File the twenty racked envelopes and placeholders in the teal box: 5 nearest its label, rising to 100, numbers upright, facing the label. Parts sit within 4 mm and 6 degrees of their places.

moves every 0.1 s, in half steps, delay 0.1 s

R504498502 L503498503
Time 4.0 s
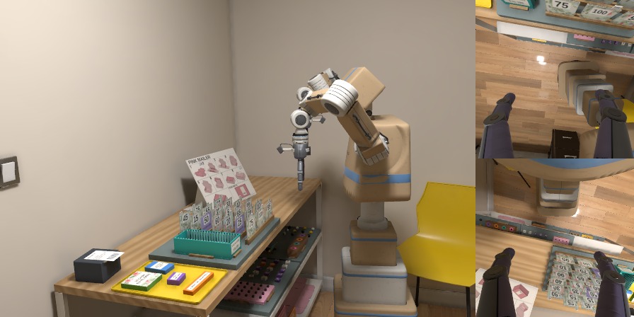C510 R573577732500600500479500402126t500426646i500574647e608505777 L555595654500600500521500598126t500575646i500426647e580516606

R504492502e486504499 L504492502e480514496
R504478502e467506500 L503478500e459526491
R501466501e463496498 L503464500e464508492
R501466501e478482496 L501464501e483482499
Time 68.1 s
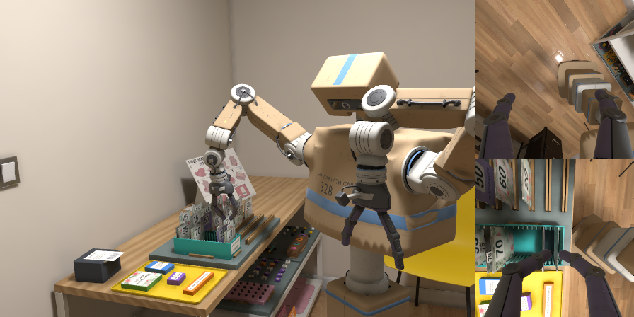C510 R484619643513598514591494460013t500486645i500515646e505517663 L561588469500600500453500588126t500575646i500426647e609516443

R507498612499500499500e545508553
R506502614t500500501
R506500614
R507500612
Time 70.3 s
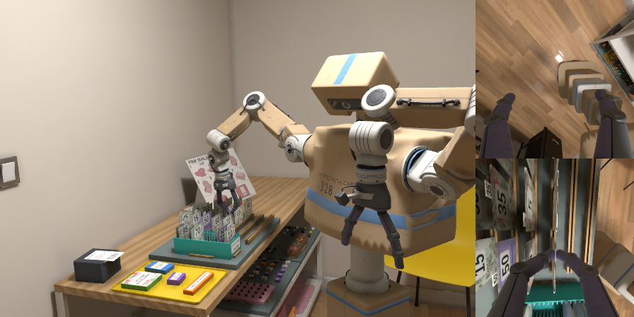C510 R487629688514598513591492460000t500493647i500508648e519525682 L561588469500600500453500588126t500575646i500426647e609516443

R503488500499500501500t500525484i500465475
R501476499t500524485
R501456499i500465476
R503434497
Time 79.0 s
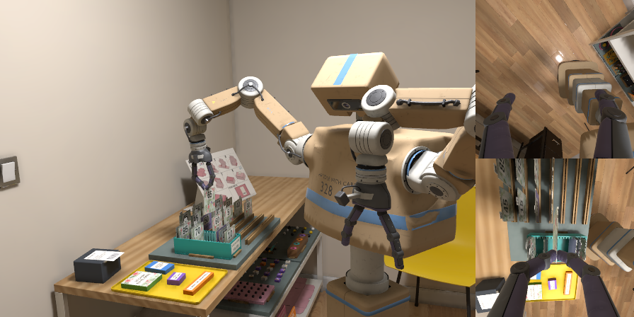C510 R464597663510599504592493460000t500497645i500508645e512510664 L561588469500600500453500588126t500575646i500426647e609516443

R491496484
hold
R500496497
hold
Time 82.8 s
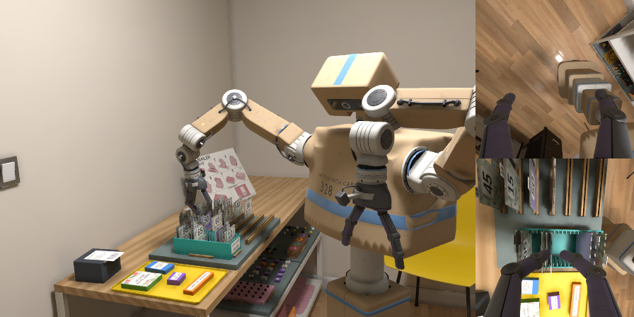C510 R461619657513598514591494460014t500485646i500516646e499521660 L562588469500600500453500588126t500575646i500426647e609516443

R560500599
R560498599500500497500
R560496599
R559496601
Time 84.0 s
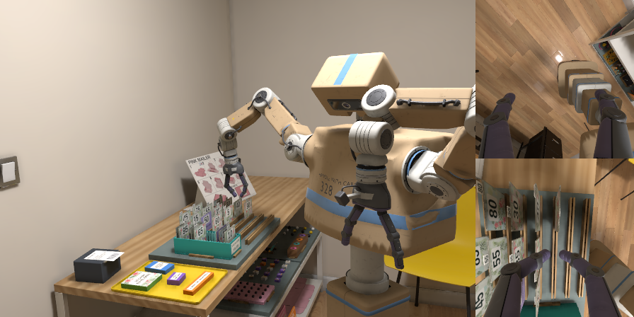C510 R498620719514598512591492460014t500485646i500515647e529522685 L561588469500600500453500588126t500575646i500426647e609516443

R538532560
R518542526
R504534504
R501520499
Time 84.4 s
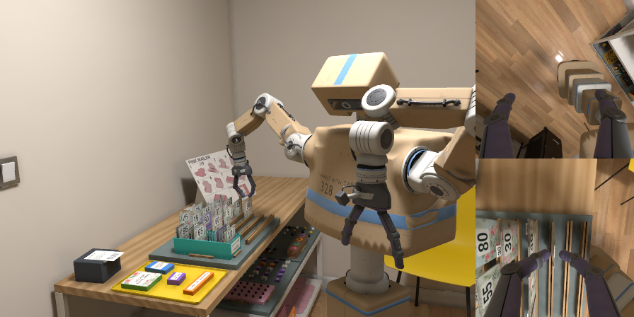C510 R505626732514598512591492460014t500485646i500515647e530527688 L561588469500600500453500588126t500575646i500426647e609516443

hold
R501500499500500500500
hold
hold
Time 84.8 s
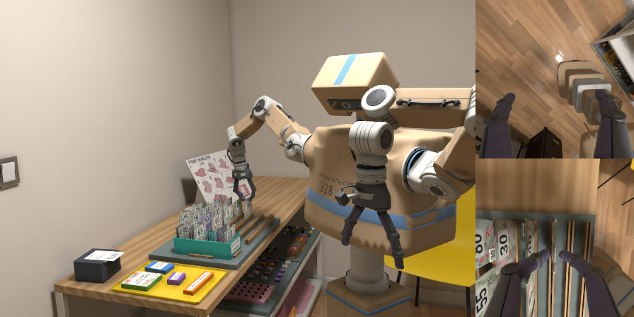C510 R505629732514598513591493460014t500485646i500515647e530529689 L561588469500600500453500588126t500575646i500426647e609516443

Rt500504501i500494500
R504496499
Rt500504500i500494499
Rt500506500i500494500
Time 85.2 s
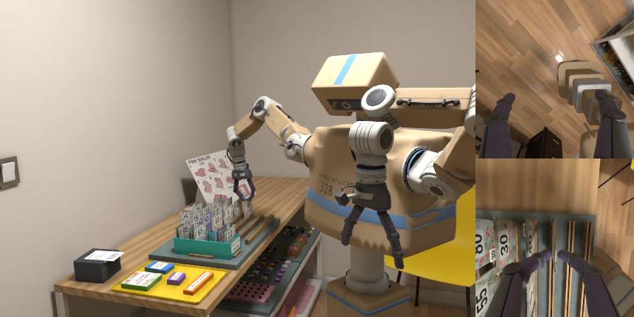C510 R505629732514598513591492460007t500487646i500511647e529529689 L561588469500600500453500588126t500575646i500426647e609516443

Rt500506500i500494500
Rt500505500
R501492499t500505497i500492496
R501480499t500514491i500477486
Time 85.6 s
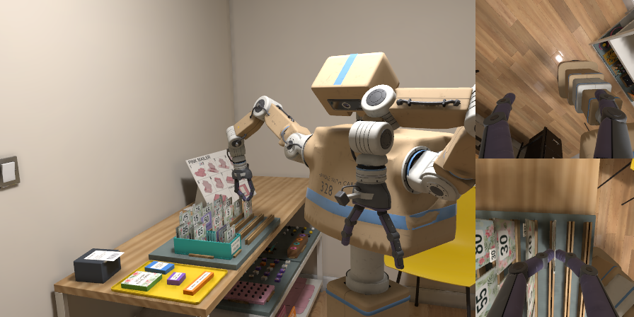C510 R505629732514598513591492460000t500492647i500507648e530529689 L561588469500600500453500588126t500575646i500426647e609516443

R503464500t500522486i500466476
R503438497t500524485i500465475
R498418491
R484414471499500501500
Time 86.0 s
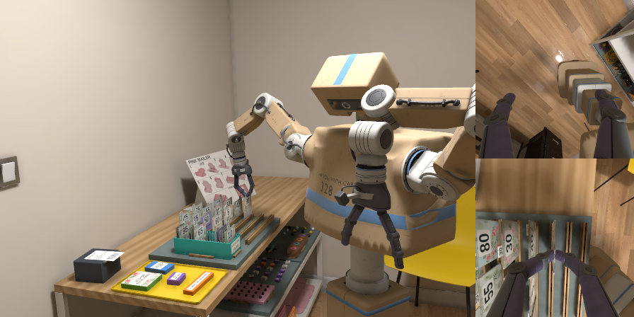C510 R505622732514598513591493460000t500494645i500505646e530525687 L561588469500600500453500588126t500575646i500426647e609516443

R470424446496500501500
R457444426496500501500
R451462415496500501500
R448470410493500501500
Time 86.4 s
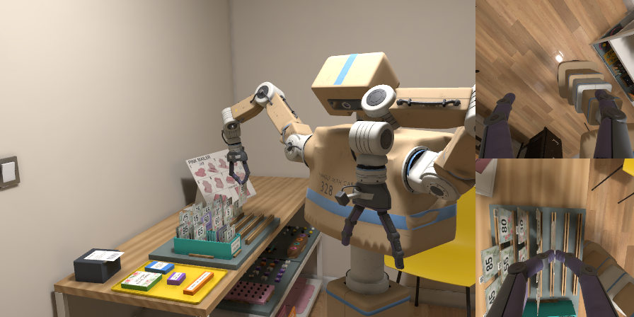C510 R499607722513598512591493460000t500494645i500505646e531515681 L561588469500600500453500588126t500575646i500426647e609516443

R448472410
R446472411494500503500
R445472409494500503500
R445474412494502503500
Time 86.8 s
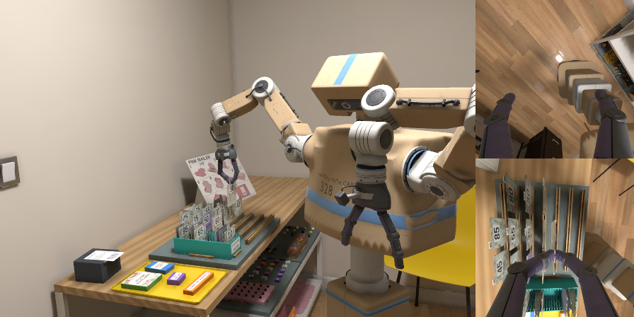C510 R487602704512599509592493461000t500494645i500505646e527511675 L561588469500600500453500588126t500575646i500426647e609516443

R438476413494502503500
R429484421494500503500
R423490430494500503500
R414496432494500503500
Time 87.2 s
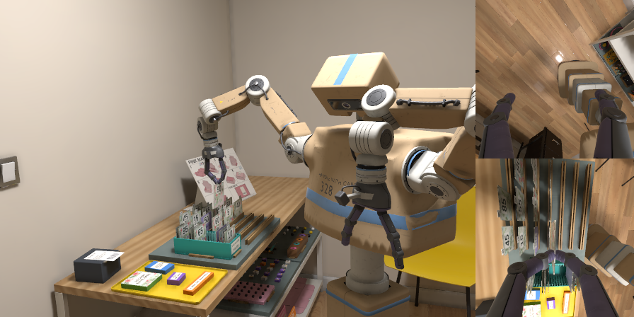C510 R474597687511599506592493460000t500494645i500505646e519509669 L561588469500600500453500588126t500575646i500426647e609516443

R417496438
R430498450497500503500
R445496460
R466496474
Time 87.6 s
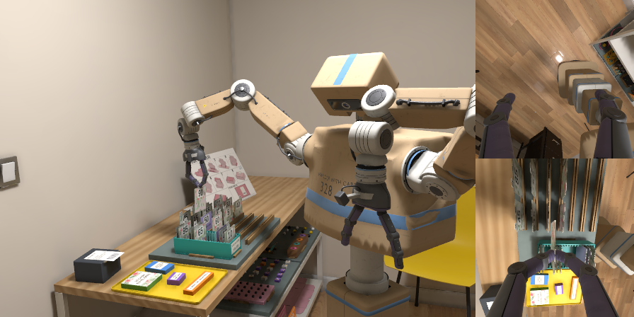C510 R456597674510599504592492461000t500494645i500505646e505513658 L561588469500600500453500588126t500575646i500426647e609516443

R481496485
R493498493
R499496499
hold
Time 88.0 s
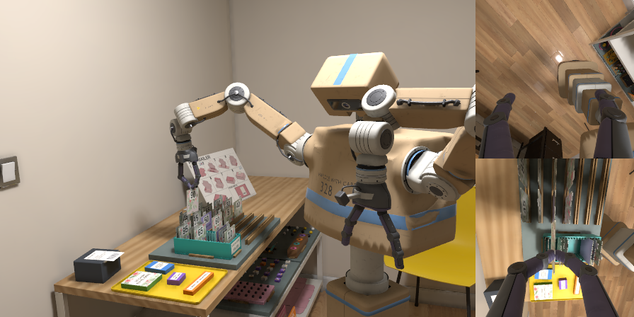C510 R451597670510599504592492461000t500494645i500505646e501515654 L561588469500600500453500588126t500575646i500426647e609516443

hold
hold
R497504481496500498500
R492514464492500500500
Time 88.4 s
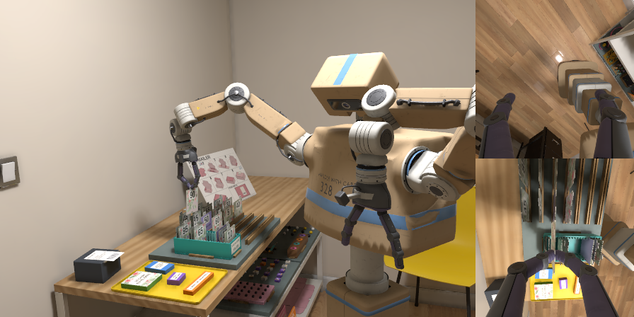C510 R451597670510599503592493461000t500494645i500505646e501515654 L561588469500600500453500588126t500575646i500426647e609516443

R486532451492500500500
R484546450493500501500
R486552461
R494552476497500503500
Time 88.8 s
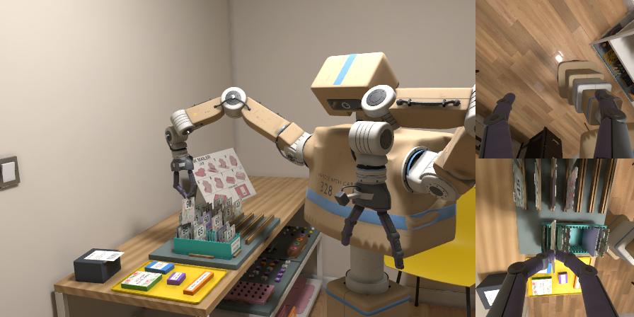C510 R447605660510599498592490461000t500494645i500505646e497518654 L561588469500600500453500588126t500575646i500426647e609516443

R499542490
R503526497
R503514500503500500500
R503510500509500498500
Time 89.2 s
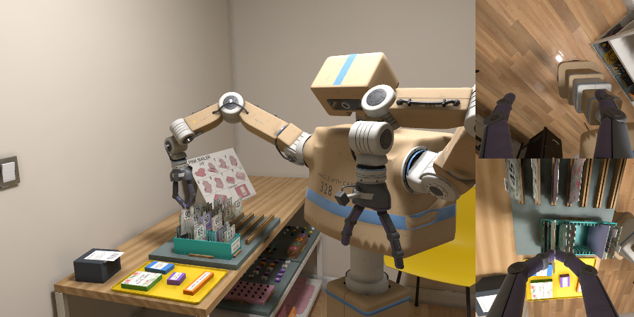C510 R446613659510600497592490461000t500494645i500505646e495523656 L561588469500600500453500588126t500575646i500426647e609516443

R500508492514500495500
R497512481519500494500
R494524476520500493500
R494536478517500492500
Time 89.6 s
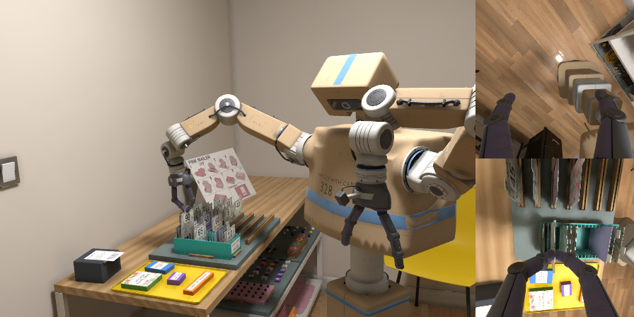C510 R445617657514599508591491460000t500494645i500505646e492524649 L561588469500600500453500588126t500575646i500426647e609516443

R498542486510500496500t500522487i500465475
R500544494
R504536502
R504524502
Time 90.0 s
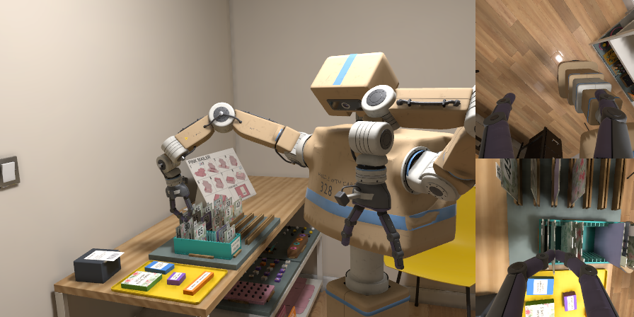C510 R444626654517598514591490459000t500494645i500505646e486530643 L561588469500600500453500588126t500575646i500426647e609516443

R503510500499500501500
hold
hold
hold
R503496500t500517491i500472482
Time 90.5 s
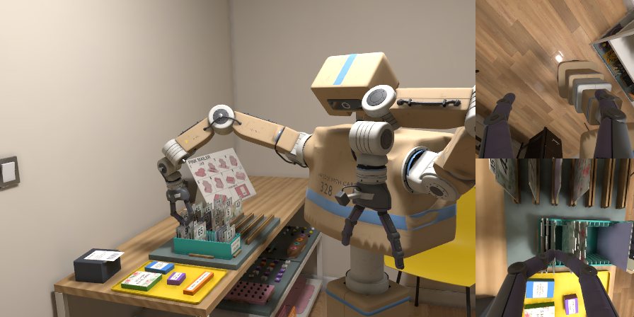C510 R444628655516598514591491459000t500494645i500505646e486532643 L561588469500600500453500588126t500575646i500426647e609516443

R503494500t500506497i500490495
R503488500t500499500i500501500
R503478500t500497500i500503500
R507458505t500495500i500504500
R509442513t500492500i500508500
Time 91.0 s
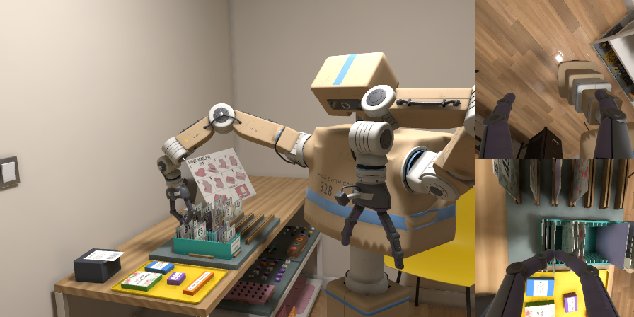C510 R444626655516598514591491460000t500491645i500508646e486531643 L561588469500600500453500588126t500575646i500426647e609516443

R517436533
R524440551t500497500
R523458546t500500501
R514476530
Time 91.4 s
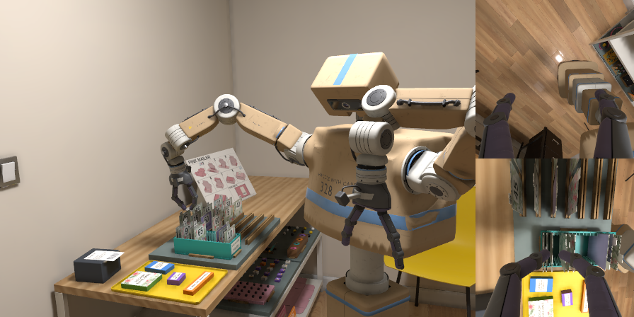C510 R448614662516598513591491460014t500484645i500515647e491524647 L561588469500600500453500588126t500575646i500426647e609516443

R508488515
hold
hold
hold
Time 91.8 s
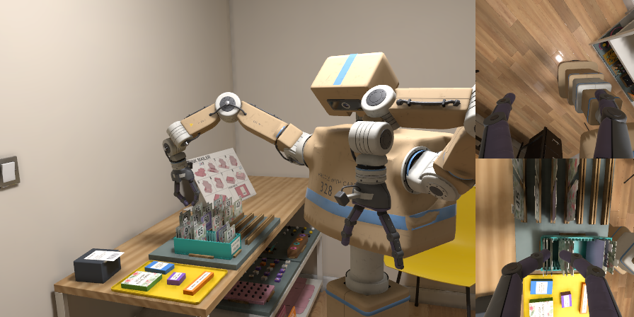C510 R449612665516598514591491459014t500485646i500515647e492522648 L561588469501600500453500588126t500575646i500426647e609516443

B498498503
B491491510
B482481521
B473471530
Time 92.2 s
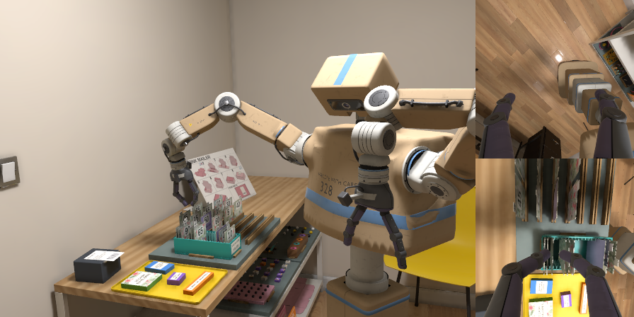C510 R448612665516598514592491461014t500485646i500515647e492522649 L564589470501600500451500587126t500575646i500426647e611516445

B468465537
B465463540
B466463539
B471468533
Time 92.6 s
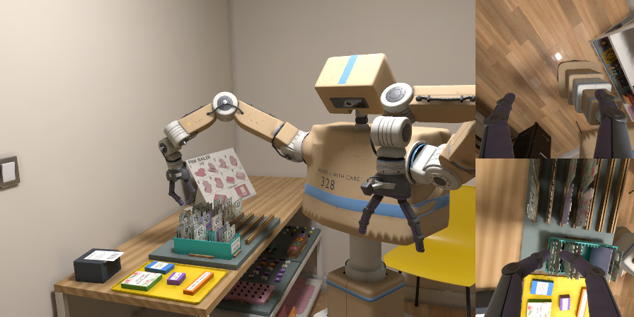C510 R443612669514598515595491471014t500485646i500515647e489522657 L579588489500600500442500582126t500575646i500426647e627516466

B477475526
B486486516
hold
hold
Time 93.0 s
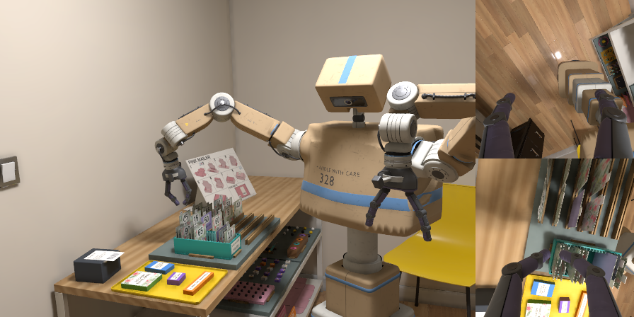C510 R440612671514598516597490477014t500485646i500515647e485522661 L587588499500600500437501578126t500575646i500426647e638516482

hold
hold
hold
hold
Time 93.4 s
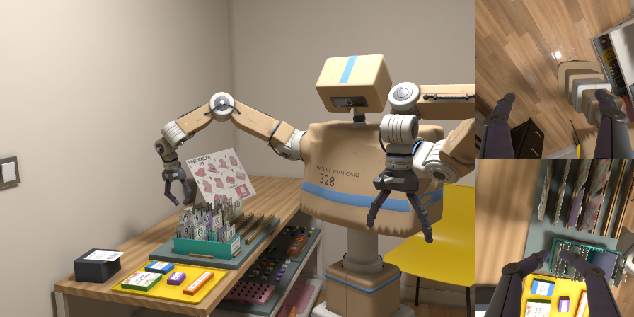C510 R439612670513598517597491477014t500485646i500515647e486522662 L587588499501600500437500578126t500575646i500426647e638516483

hold
hold
R512498505
R523500514
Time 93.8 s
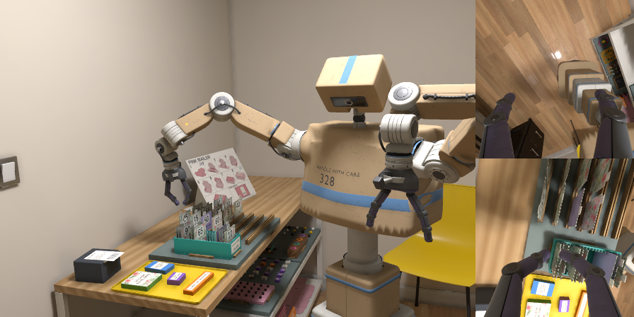C510 R440612670513598517597491477014t500485646i500515647e486522662 L587588499500600500437500578126t500575646i500426647e638516482

R544504528500506500500
R562508539499510501500
R578510551500512503500
R588512555500512503500
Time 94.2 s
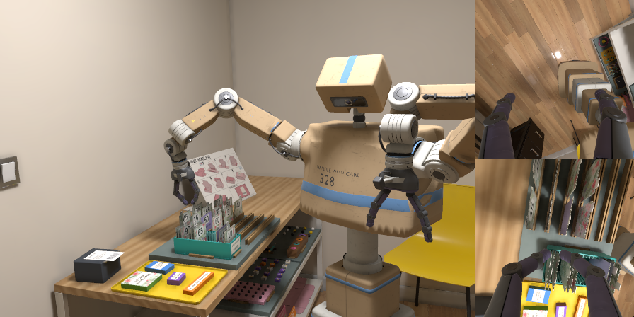C510 R449614677513598515596491473014t500485646i500515647e490519671 L587588499501600500437500578126t500575646i500426647e638516482

R591514556500514500500
R591516556500514500500
R584524554500512500500
R577534546500512500500
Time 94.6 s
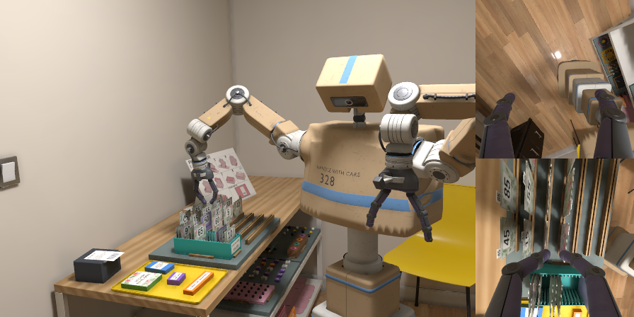C510 R467618688513598514593493464014t500485646i500515647e501518690 L587588499501600500437500578126t500575646i500426647e638516482

R551542530
R525544513
R508532503
R504518502
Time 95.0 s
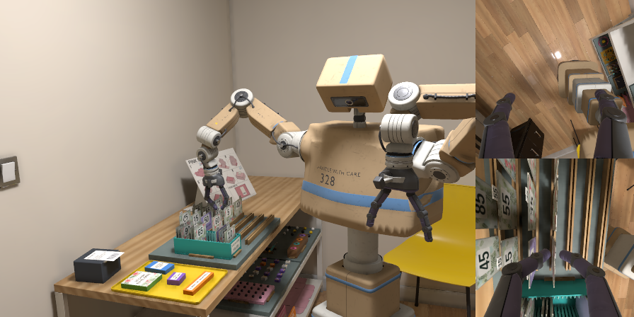C510 R476627693514598513591492460014t500485646i500515647e506522698 L587588499500600500437500578126t500575646i500426647e638516482

R503504500
hold
hold
hold
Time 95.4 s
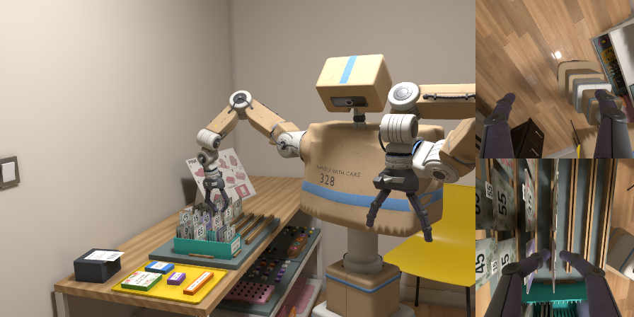C510 R476629693514598513591493460014t500485646i500515647e505524699 L587588499500600500437500578126t500575646i500426647e638516482

hold
R503498500
hold
R503498503
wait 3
Rt500506500i500495500
hold
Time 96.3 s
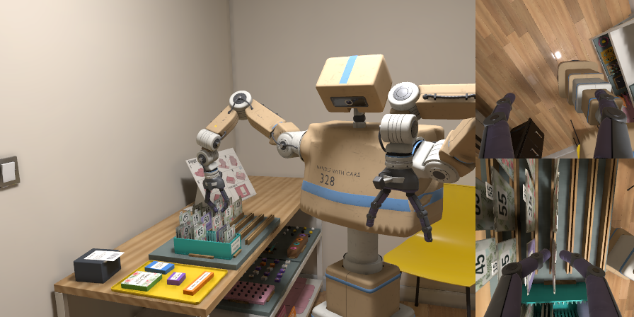C510 R476629694514598513591493460014t500485646i500515647e505524699 L587588499500600500437500578126t500575646i500426647e638516482

Rt500506500i500495500
Rt500506500i500495500
Ri500495500
Ri500495500
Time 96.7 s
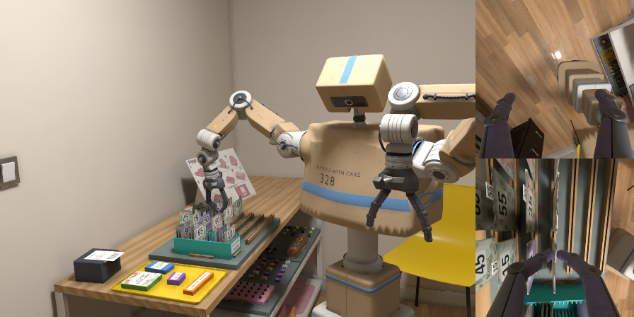C510 R476629694514598513591493460001t500492646i500510647e505524699 L587588499500600500437500578126t500575646i500426647e638516482

Rt500505497i500492496
R503496500t500515492i500478488
R503488500t500524485i500467478
R503476500t500525484i500465476
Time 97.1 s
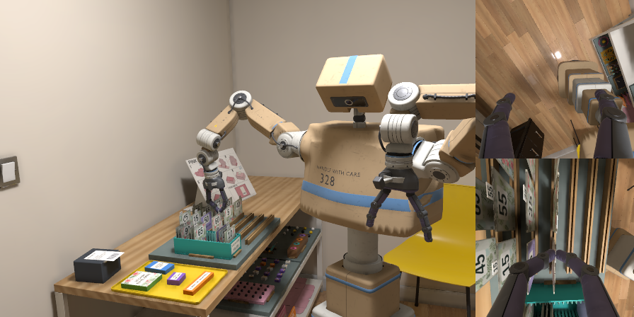C510 R476629694514598513591493460000t500495646i500507646e505524699 L587588499500600500437500578126t500575646i500426647e638516482

R504456499
R504434499i500465476
R503418497497500500500
R501408499494502503500
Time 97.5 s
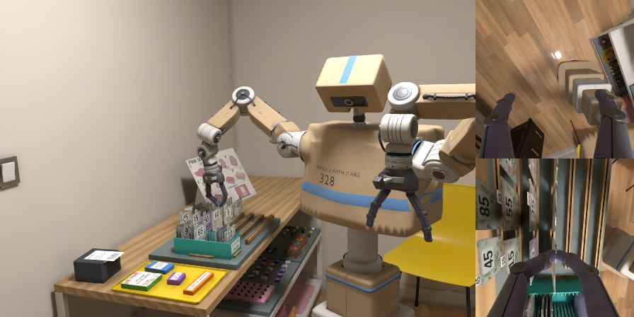C510 R476621693513598513592493460000t500496645i500507646e509518698 L587588499501600500437500578126t500575646i500426647e638516482

R499408493491500502500
R497408481491500502500
R492430459491500502500e515482489
R485462433490500504500
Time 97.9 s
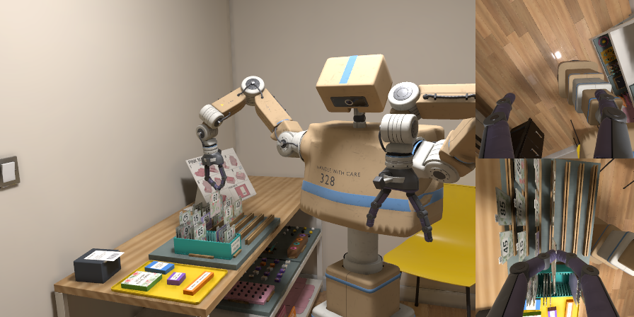C510 R475603692511599508592493461000t500496645i500507646e517509695 L587588499500600500437500578126t500575646i500426647e638516482

R483490424491500502500
R484498431
R490498450
R496498471
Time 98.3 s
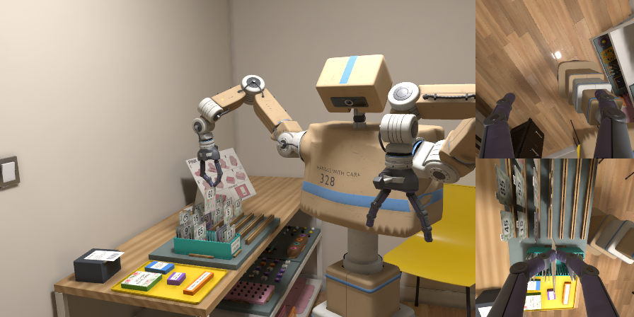C510 R471598678509599504592493461000t500496645i500507646e514509693 L587588499501600500437500578126t500575646i500426647e638516482

R499496484
hold
hold
R501498499
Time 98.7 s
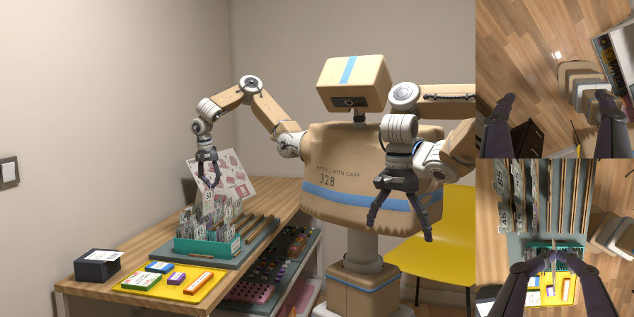C510 R470598673509599504592493461000t500496645i500507646e513509691 L587588499500600500437500578126t500575646i500426647e638516482

hold
hold
hold
R495506486493500501500t500523486i500464475
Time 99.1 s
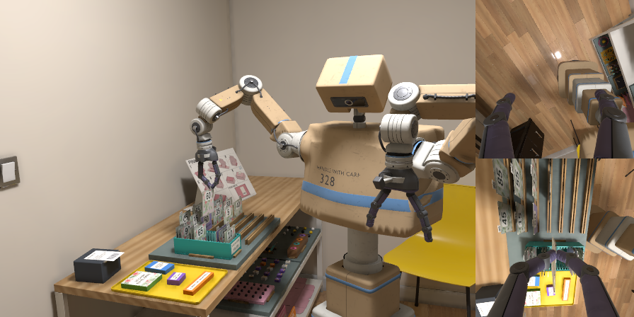C510 R470598673509599503592493461000t500496645i500507646e512509691 L587588499500600500437500578126t500575646i500426647e638516482

R489520470487500501500
R482538457489500502500
R483550454491500502500
R486554461
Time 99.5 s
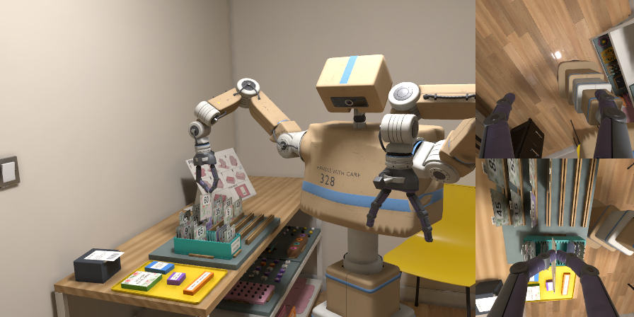C510 R467602668509600497592491461000t500496645i500507646e509513692 L587588499500600500437500578126t500575646i500426647e638516482

R493554474497500503500
R499540490
R503526497
R504514502503500500500
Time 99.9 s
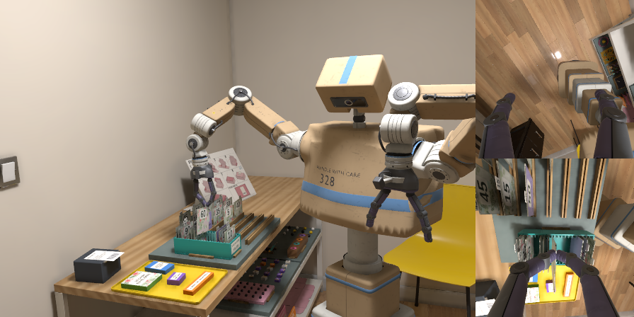C510 R465614662508600495592491461000t500496645i500507646e502519692 L587588499500600500437500578126t500575646i500426647e638516482

R504508502509500498500
R497504494514500495500
R495506486519500494500
R494516478520500493500
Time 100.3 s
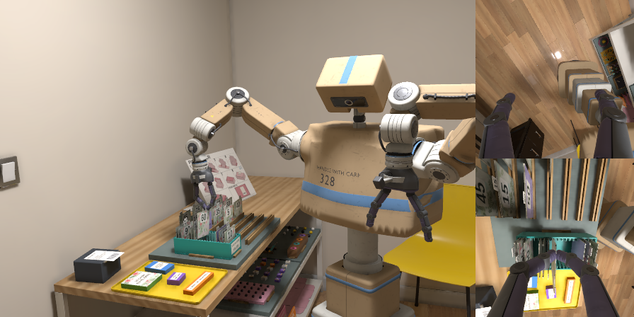C510 R465616662510600501592491461000t500496645i500507646e499519688 L587588499500600500437500578126t500575646i500426647e638516482

R497528479516500494500
R498538486
R500542494503500500500
R503534500
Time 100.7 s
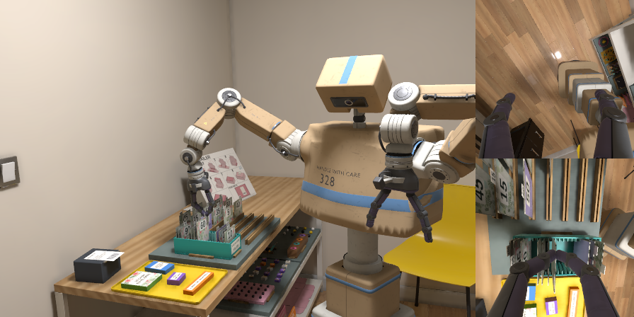C510 R463622658515598512591491460000t500496645i500507646e491521676 L587588498500600500437500578126t500575646i500426647e638516482

R504524502
R503510500
hold
hold
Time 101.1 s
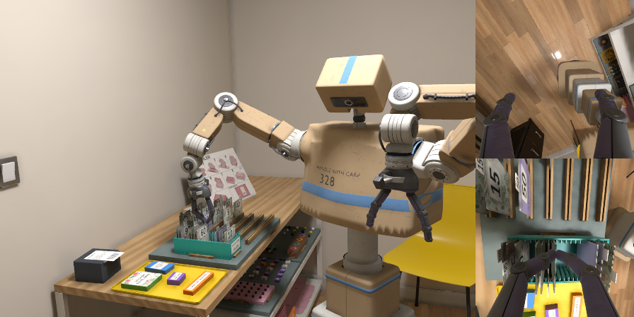C510 R463628658515598512591491460000t500496645i500507646e489524676 L587588499500600500437500578126t500575646i500426647e638516482

hold
Rt500521488i500467478
R501496501t500510495i500484492
R501486501t500499500i500500501
R504476504t500498500i500502500
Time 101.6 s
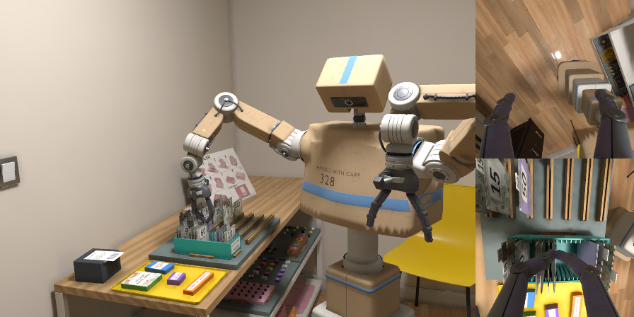C510 R463628658514598512591492460000t500496645i500507646e489524676 L587588499500600500437500578126t500575646i500426647e638516482

R509456516t500496500i500504500
R517444536t500492499i500507499
R526456568t500491500i500508500
R535482592t500494500i500504500
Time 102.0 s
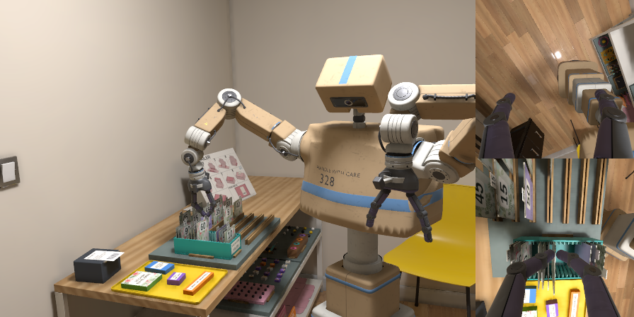C510 R464620662514598512591492460004t500491645i500511646e493520680 L587588499501600500437500578126t500575646i500426647e638516482

R539498605t500498501
R540500607503500500500
R541500605e549490542
R541500605
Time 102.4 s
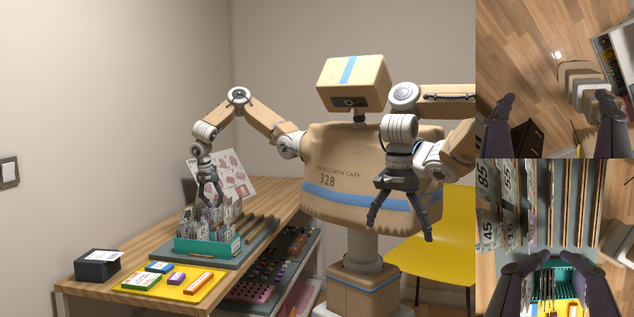C510 R472619681514598511591492460014t500485646i500515646e504519694 L587588499500600500437500578126t500575646i500426647e638516482

R540508604
R535518595
R525534564503500500500
R511542527
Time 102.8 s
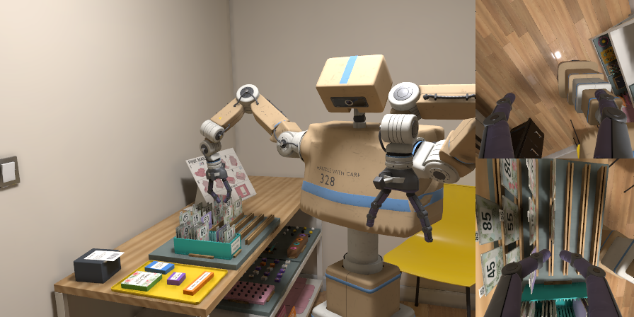C510 R480622702514598512591492460014t500485646i500515646e513518701 L587588499500600500437500578126t500575646i500426647e638516482

R505534506
R504518502
R504504499
R504500499
